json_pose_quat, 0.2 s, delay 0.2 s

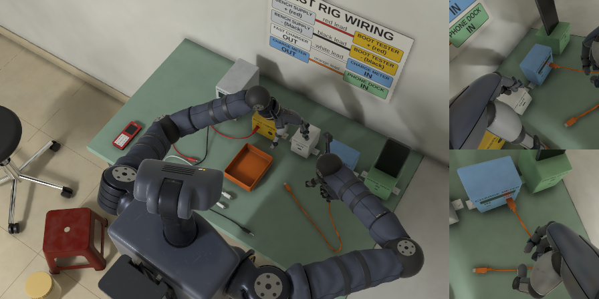R 497 -130 98, -20 48 -85, 54 -68 -51, 11, tips 17 28 106, 18 64 107, 6 43 73, -10 41 65, -21 39 59. L 559 12 158, -23 -17 -96, -85 51 11, 96, tips 15 12 123, 21 -106 124, 4 -106 125, -13 -107 122, -28 -104 102. Base. Camera -230 -374 1569, 39 32 -86, 59 -81 -3
{"right": {"position": [0.497, -0.130, 0.098], "rotation": [0.270, -0.915, -0.298, 0.019], "gripper": 0.011, "thumb": [0.017, 0.028, 0.106], "index": [0.018, 0.064, 0.107], "middle": [0.006, 0.043, 0.073], "ring": [-0.010, 0.041, 0.065], "little": [-0.021, 0.039, 0.059]}, "left": {"position": [0.559, 0.012, 0.158], "rotation": [0.141, 0.493, -0.858, 0.017], "gripper": 0.096, "thumb": [0.015, 0.012, 0.123], "index": [0.021, -0.106, 0.124], "middle": [0.004, -0.106, 0.125], "ring": [-0.013, -0.107, 0.122], "little": [-0.028, -0.104, 0.102]}, "base": [0.000, 0.000, 0.000]}

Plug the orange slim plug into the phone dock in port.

{"right": {"position": [0.483, -0.104, 0.081], "rotation": [0.163, -0.900, -0.403, 0.013], "gripper": 0.012, "thumb": [0.018, 0.028, 0.107], "index": [0.018, 0.066, 0.108], "middle": [0.006, 0.043, 0.074], "ring": [-0.010, 0.040, 0.066], "little": [-0.021, 0.039, 0.060]}}
